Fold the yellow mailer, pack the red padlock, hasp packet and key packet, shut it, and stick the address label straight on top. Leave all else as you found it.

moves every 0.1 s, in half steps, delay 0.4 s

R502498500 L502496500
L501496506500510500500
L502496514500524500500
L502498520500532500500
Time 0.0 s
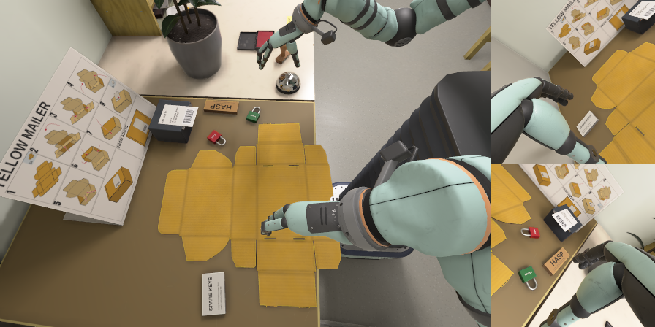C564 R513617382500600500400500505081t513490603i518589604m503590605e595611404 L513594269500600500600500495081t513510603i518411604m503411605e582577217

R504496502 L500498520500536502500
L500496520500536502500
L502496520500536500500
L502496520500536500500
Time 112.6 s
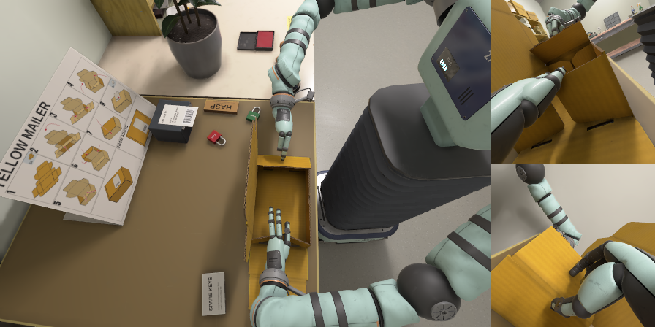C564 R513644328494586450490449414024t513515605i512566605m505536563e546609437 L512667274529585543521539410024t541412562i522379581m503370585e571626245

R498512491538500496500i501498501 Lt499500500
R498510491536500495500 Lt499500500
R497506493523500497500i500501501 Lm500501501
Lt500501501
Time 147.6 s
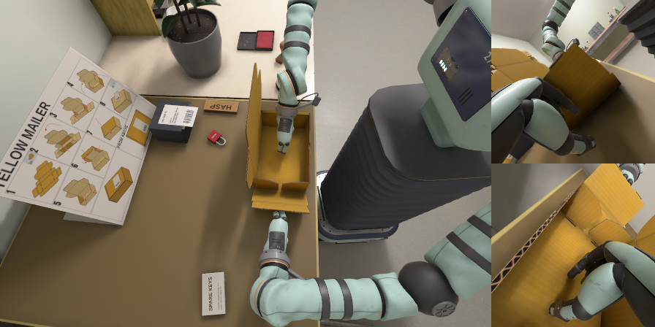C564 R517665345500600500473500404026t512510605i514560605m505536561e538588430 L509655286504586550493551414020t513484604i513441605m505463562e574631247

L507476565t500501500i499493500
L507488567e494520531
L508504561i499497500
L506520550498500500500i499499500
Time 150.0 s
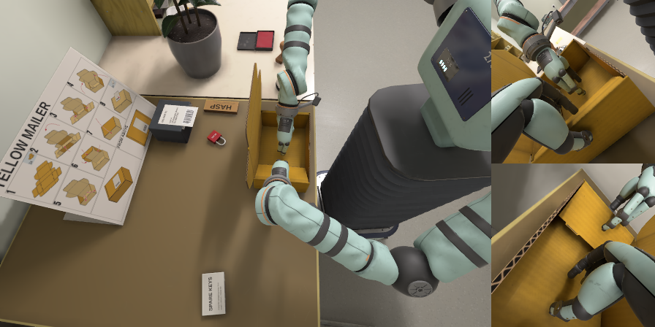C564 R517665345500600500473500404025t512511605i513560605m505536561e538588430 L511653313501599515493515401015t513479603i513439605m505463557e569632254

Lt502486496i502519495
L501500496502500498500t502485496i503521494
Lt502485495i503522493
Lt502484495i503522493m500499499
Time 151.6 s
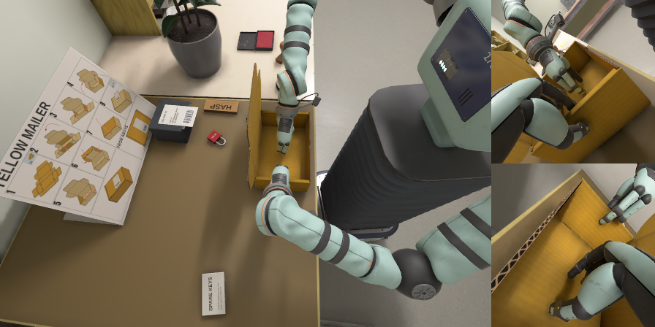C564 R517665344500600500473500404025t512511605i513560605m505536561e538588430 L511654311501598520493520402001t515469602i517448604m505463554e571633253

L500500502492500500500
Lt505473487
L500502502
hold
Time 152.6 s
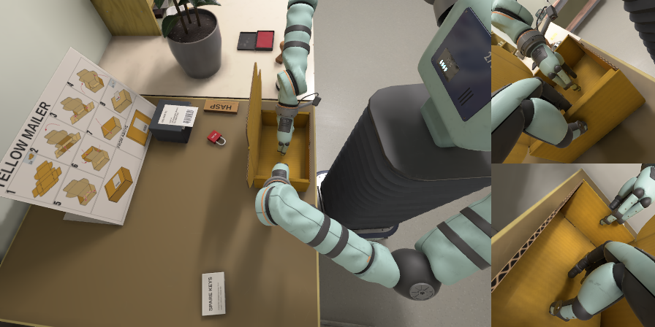C564 R517665345500600500473500404025t512511605i513561605m505536561e538588430 L511654311501599510492510401000t514467602i514452603m505462553e569630253

L501526504490500500500t500487495i500512495
L501530504
L500534502494500499500t501487496i502511496
L500536502i502510496
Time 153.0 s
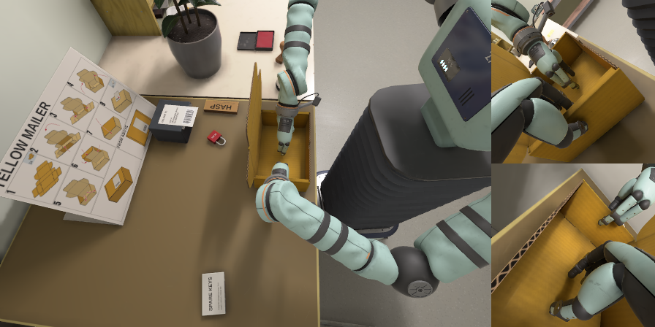C564 R517665345500600500473500404025t512511605i513561605m505536561e538588430 L511655311500600506492506400000t515468602i516452603m505462553e568631254

L500538502t502488497i502510497
hold
hold
hold
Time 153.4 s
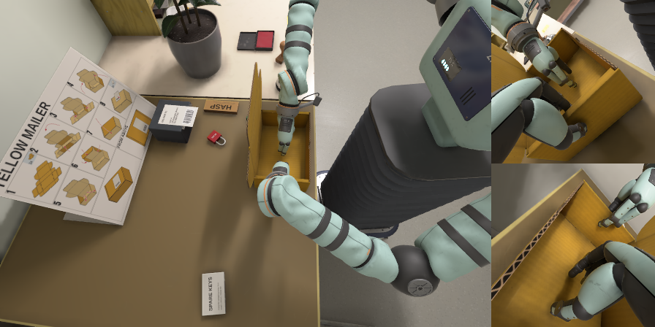C564 R517665345500600500473500404026t511511605i513563605m505536561e538588430 L511655311499600501492501400000t513468602i514452602m505461552e567630255

hold
R500480508500502498500 L500530502500500498500
R503450515 L500524502503500496500
R507422518500502500500i500501500m500500501e507436524 L500518500
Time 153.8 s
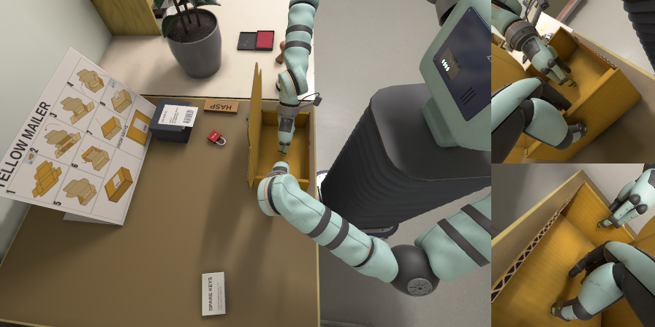C564 R517665345500600500473500404026t511512605i513563605m505536561e538588430 L511656311499600500492500400000t513469602i515453603m505461552e567630255

R512408519t501500500 L502512502502500498500
R516404520 L504506503
R517410518i500501500 L502502498502500498500
R510442512 L500502480
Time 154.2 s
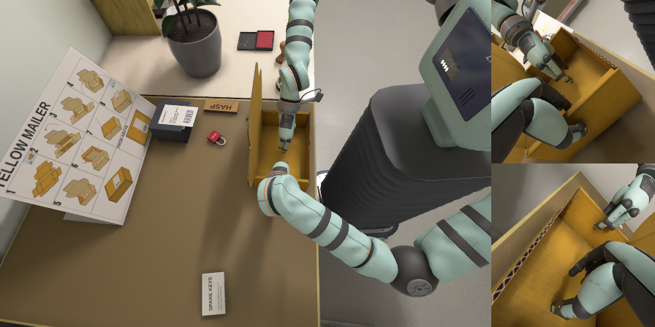C564 R518660346500600500472500404025t512513605i513564605m505536561e539585433 L511656311499600501492501400000t513469602i515452603m505462552e567630254

L499504457
R502496500 L497504444
L496504442t501492497i501514494
L496504442
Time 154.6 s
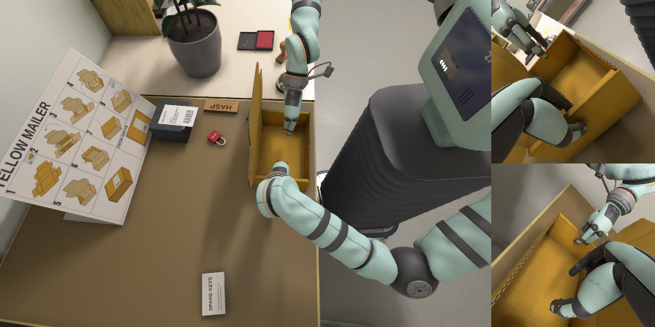C564 R520643350499600500471500404025t513513605i513565605m505536562e542570439 L511655311500600503492503400000t513468602i515451604m505462553e568630254

L495504446
L497504465
hold
hold
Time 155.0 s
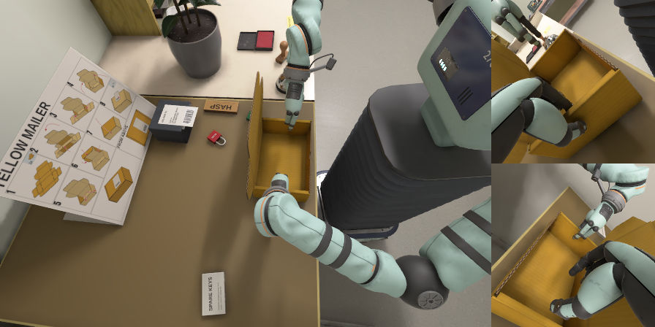C564 R521638351500600500471500404026t513513605i513566605m505536562e543568440 L510655301500600504492504400000t513466602i514449604m505462553e570628249

hold
hold
R489498543502504502500t500497500i500502500 Lt501493497i502510496
R474496585503510505500t500492500i500508500 Lt500498499i500504499
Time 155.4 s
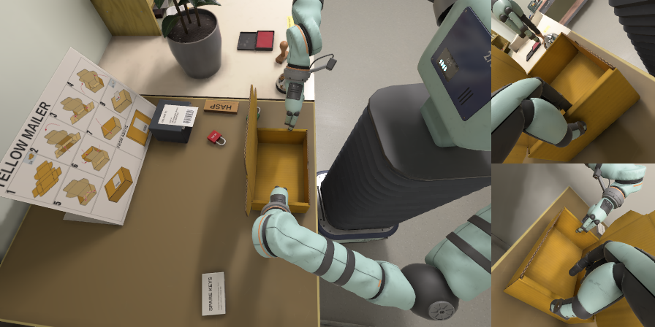C564 R521638351500600500471500404026t513513605i513566605m505536562e543568439 L509655294500600504492504400000t513466602i513450604m505462553e571626246

R471496602503512505500t500487500i500513500 L502500498t500501500i500499500
R468498604503512505500t500489500i500511500 L502494500t500502501
R459498598501512504500 L502468500t500502501i500499500e492492498
R447498587501512504500 L503440496t500503500i500499500
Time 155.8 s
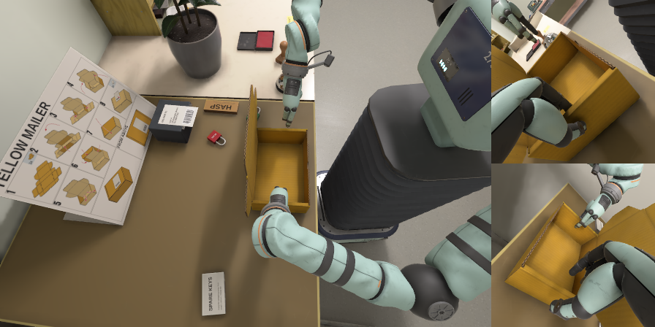C564 R519638357499600501469501405028t513512605i513567605m505536562e544568442 L509655294500600504492504400000t513466602i513449604m505462553e571626246

R429496567503514505500 L511438484506494501500t500508500i500494500m500500501
R413496545502514502500 L521448470510484500500t500510501i500493500m500499503
R403500517502514500500e465514464 L529460457514478501500t500509502i500495501m500500505
R400502488502512502500 L534470452516476501500t500506502m500500505
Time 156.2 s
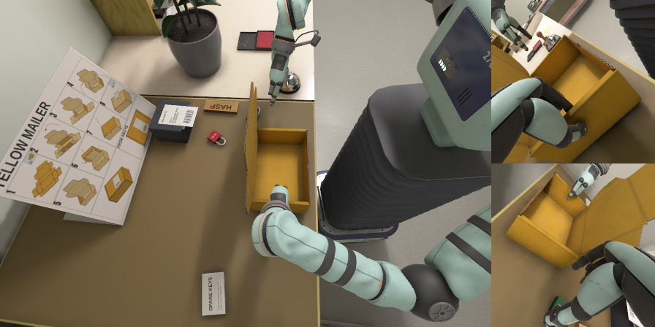C564 R510638379495600502461500408046t513500605i513579606m505536562e554567457 L509650294500600503492503400002t513469603i513447604m505462553e571625245

R409504455502512502500 L535474450518476500500t500504501i500499501m500501504
R422508431500514502500 L532476454516478499500
R431510418500514502500 L520484472510486500500m500500502
R436510415502512502500
